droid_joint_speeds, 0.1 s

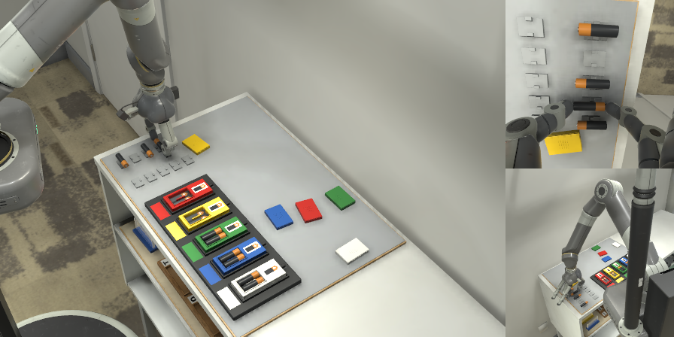R joints -2 47 32 121 -61 31 -39, 441 234 35, -1 3 -100, -28 96 4, 48, tips 0 -37 176, 30 125 157, 0 35 179, -30 124 157. Torso joints 902. Base. Camera 299 -1163 1248, 19 70 -69, 96 -29 -2

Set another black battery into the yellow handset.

[0.00, 0.00, 0.00, 0.00, 0.00, 0.00, 0.00, 0.79, 0.000, -0.009, 0.001, 0.000, 0.000, 0.000, 0.000, 0.000, 0.000, 0.000, 0.000, 0.000, 0.000, 0.000, 0.000, 0.00]
